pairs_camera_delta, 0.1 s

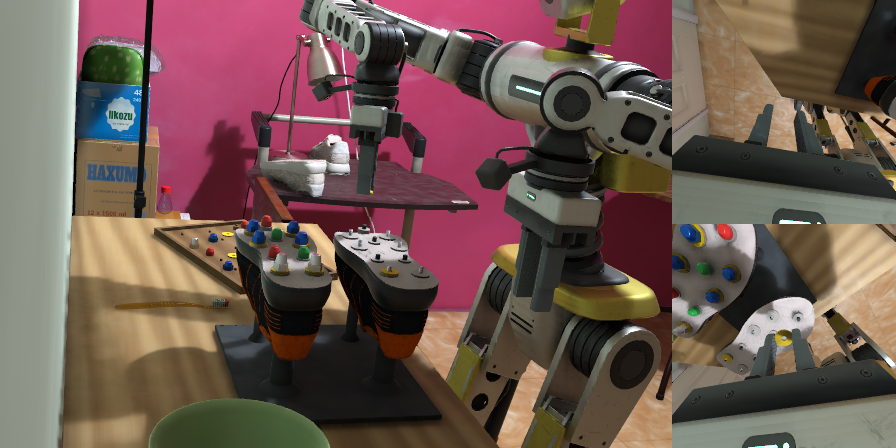R 45 -59 1283, -9 97 20, 19 -18 96, 23. L 211 74 908, -12 95 28, -26 -31 92, 30. Base. Camera 1350, 12 -95 -28

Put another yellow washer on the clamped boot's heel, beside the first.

R: position x=+26 y=+14 z=-49 rotation rx=+1.7 ry=-8.2 rz=-1.6 grip=-1 | L: position x=+0 y=+0 z=+0 rotation rx=+0.1 ry=+0.0 rz=+0.1 | base forward=+0 left=+0 turn_left=+0.0
